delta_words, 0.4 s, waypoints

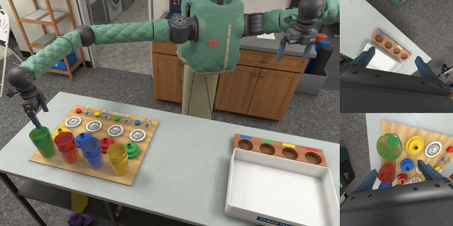R -568 752 787, 9 99 -6, -16 7 99, 110. L 526 513 921, 0 100 0, 98 0 18, 110. Base. Camera 987, 1 67 74, 100 -1 0

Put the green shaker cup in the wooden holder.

R left 12 down 6 near 10 tipaway 2 cw 4 tipleft 1 L down 1 tipaway 0
